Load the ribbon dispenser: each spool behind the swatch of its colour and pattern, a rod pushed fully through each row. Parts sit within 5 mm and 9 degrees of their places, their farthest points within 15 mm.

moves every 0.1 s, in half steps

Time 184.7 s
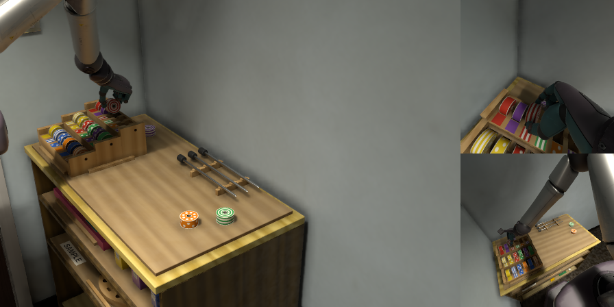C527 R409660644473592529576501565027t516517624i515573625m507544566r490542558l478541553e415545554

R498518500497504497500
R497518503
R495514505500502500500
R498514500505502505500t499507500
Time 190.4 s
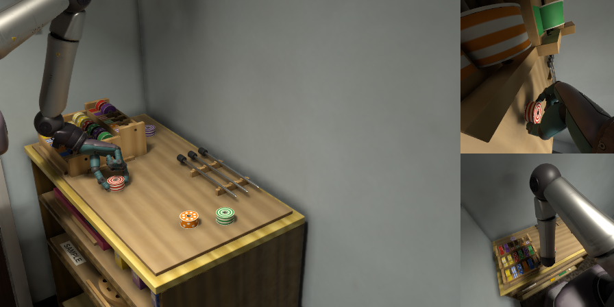C527 R422688569540578452580496561027t515516624i515573625m507544566r490542559l478540554e405563580

hold
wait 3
Rt501504500i500496500
R500498498t501500500i500499500
R500496498t500498500i500502500
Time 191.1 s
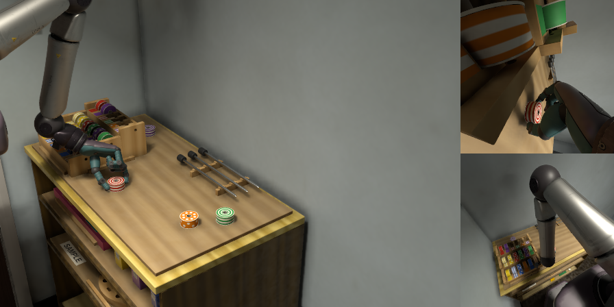C527 R422689569540578452579496561028t514516624i515574626m507544566r490542559l478540554e405563580

R500494498t500496500i500504500
R499482496t500490500i500512500m500500502r500499502l500500501
R500468498498498499500i500512500m500499505r500499504l500500502
R498464499489494497500t501495500i500508499m500499505r500499505l500500503
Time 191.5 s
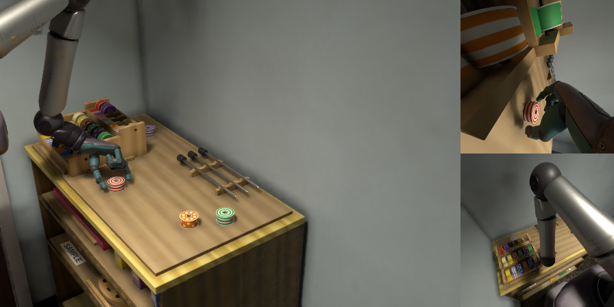C527 R422687569540578452579496561042t514508624i515584626m507544569r490541561l478540555e404561580

R494468501482488492500i500502499m500500505r500499505l500500502
R489476505472484488500l500500502
R485482508468480487500t500501500
R485490508468480487500l501499503e463518536
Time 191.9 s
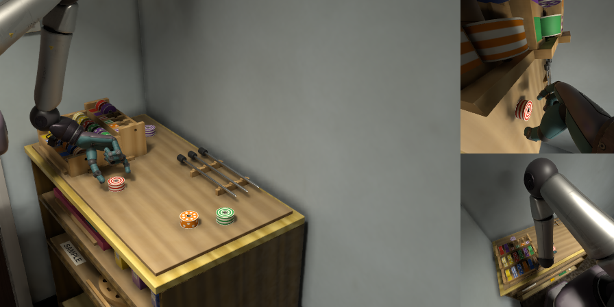C527 R421682569548570446574500567043t515507624i515586625m507544573r490540565l478540557e399559583

R487498505472482488500
R490506502479486489500l500499501
R494510499484490492500m499500501
hold
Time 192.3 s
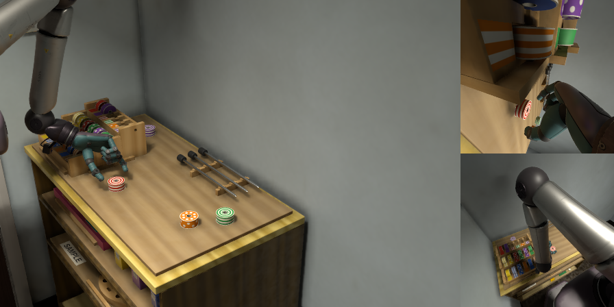C527 R420682570556559442569506573043t515507624i515586625m506544574r490540566l478539559e395563588

R500504498l501500500
hold
hold
hold
R502518500t500505500i500494500
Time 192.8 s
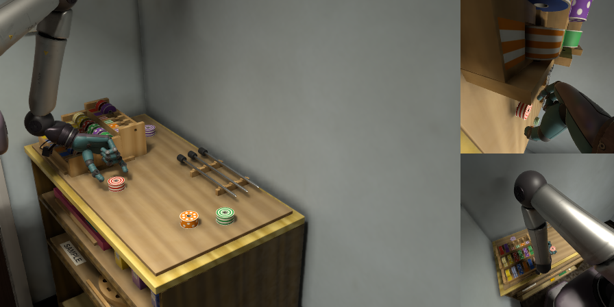C527 R420682570558557442568507573043t515507624i515586625m506544574r490540566l479539559e394564589

R504536499
R504542499t500505500i500494500
R501534498t500504500i500495500
R501520498i500495500
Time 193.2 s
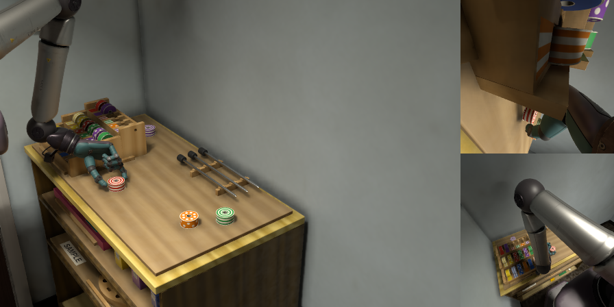C527 R420688570558557441568507573034t515513624i515579625m506544574r490540566l479539559e395569591

Rt500503500i500495500
Rt500504500i500496500
R500500498t500504500i500496500
Rt500504500i500496500
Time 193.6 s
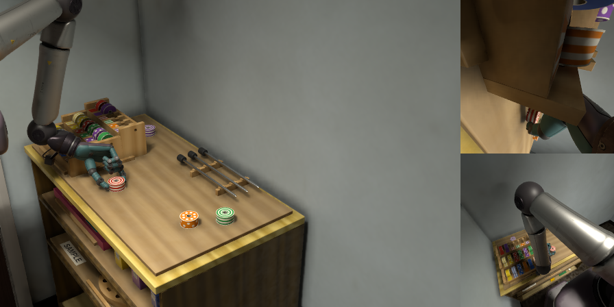C527 R421689570558557442568507573027t515517624i515575625m506544574r490540566l479539559e395571591

Rt500501500i500499500
Rt501505499i501495499m501500498r500500498l500500499
R500496498m501500497r500500497l500500497
R500486498t500506499i500494499m500500497
R500470498500500502500m500500497r500500497l500500497
R499446496506500507500m500500497r500500497
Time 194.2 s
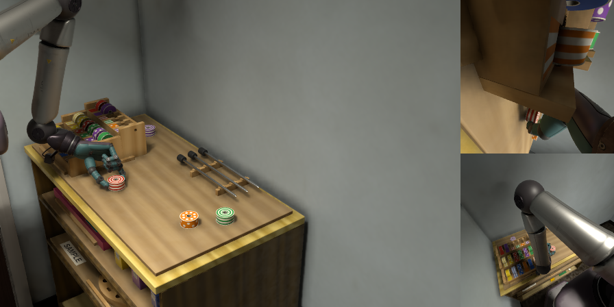C527 R420688570558557442568507573026t515517624i515574625m506544571r491540562l479539556e395569591

R501424496513502511500m500500497l500501498
R501406498518504516500
R502398501524504521500m500500497r499501498l500501498e508356407
R498404519527504524500
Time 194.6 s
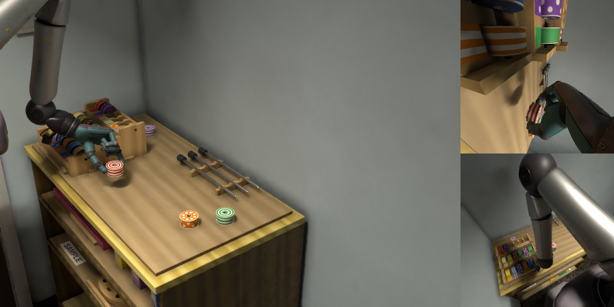C527 R420675571552566446568506573026t515517624i515574625m506544567r490540560l479540554e395551582

R496416536529504528500
R492428560532504529500
R491438579535506533500
R488448594537506532500
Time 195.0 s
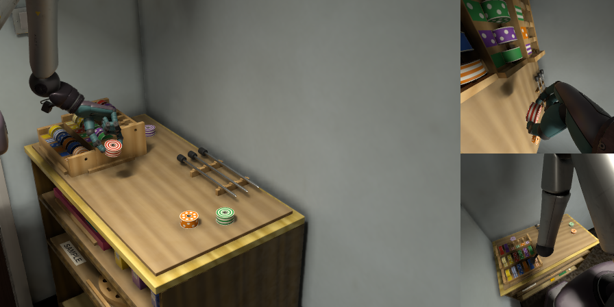C527 R419664577541580456569505572026t515517624i515574625m506544566r490541559l478541553e393532566

R488456604539506534500
R486462611539506534500
R485466615539506534500
R484470619537504534500e509490471
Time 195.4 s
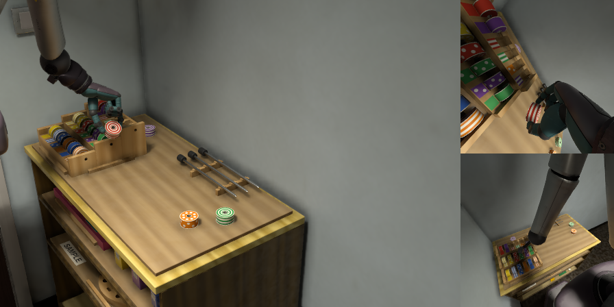C527 R416658597521594475571503570026t515517624i515574625m506544566r490541559l478541553e391525558

R485472621537504534500
R485476621537506534500
R484478619539506534500
R484482617539506534500
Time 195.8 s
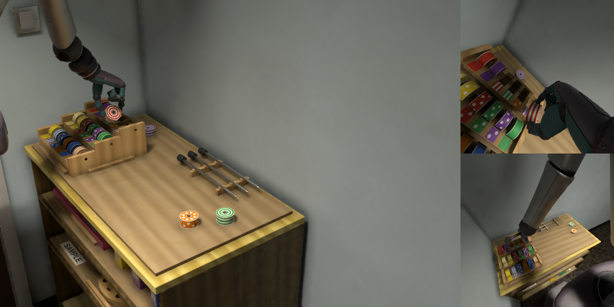C527 R413654618503600494573502568026t515517624i515574625m506544566r490541559l478541553e394525556

R485484613537504532500
R488488602534504531500
R489492589531504527500
R491500572529504524500
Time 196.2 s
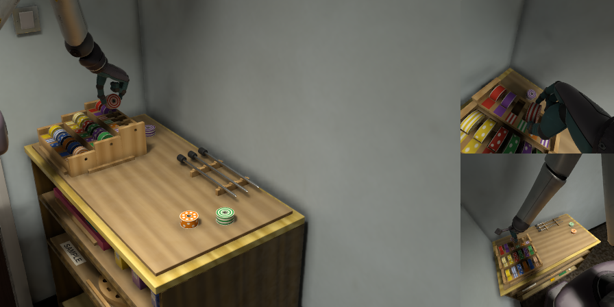C527 R410652636486598513574502567026t515517624i515574625m506544566r490541559l478541553e400530556

R493508555526504520500
R496524534521504518500
R499538515518504516500
R499542502513502511500
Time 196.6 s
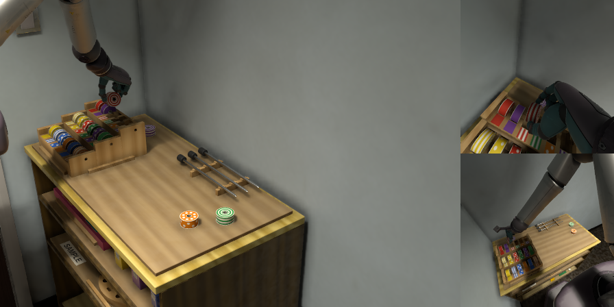C527 R409655643476594525575502566026t515517624i515574625m506544566r490541559l478541553e411540554

R500536498e556564478
R498522499505500503500e534542488
R500512498
hold
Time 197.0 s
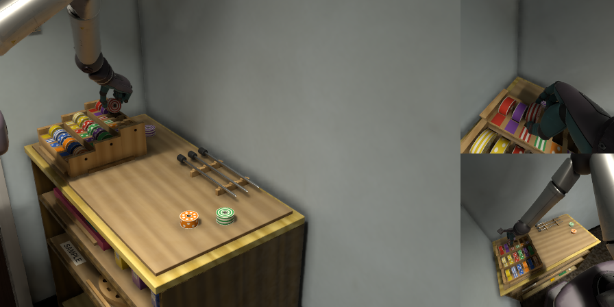C527 R409660644473592528576502566026t515517624i515574625m506544566r490541559l478541553e418548551

R501500498
hold
hold
R497506497500500498500
R495514497
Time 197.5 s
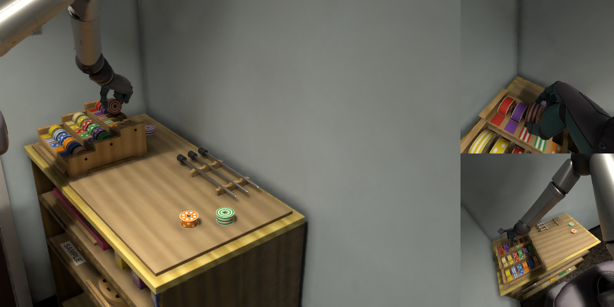C527 R409660644473592529576502565026t515517624i515574625m506544566r490541559l478541553e419549551

R492516500
R490514502
R494514499505500503500
R501514494513500509500
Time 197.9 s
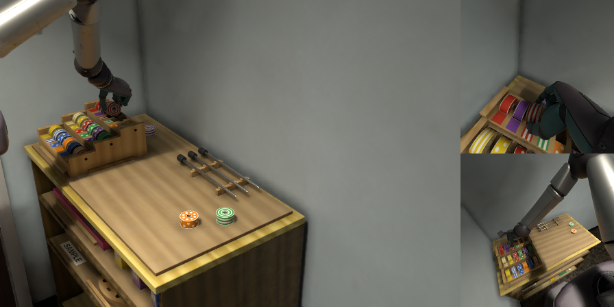C527 R408663644474592529575501566026t515517624i515574625m506544566r490541559l478541553e420552552

R507516488521500518500
R511516485528500520500
R509518487525500519500
R506518490517502512500
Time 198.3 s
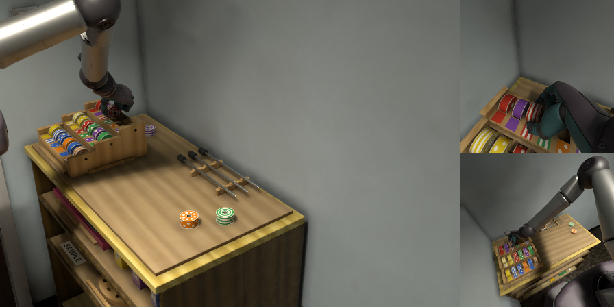C527 R409666643465585539575500566026t515517624i515574625m506544566r490541559l478541553e430565540

hold
R500506498
hold
hold
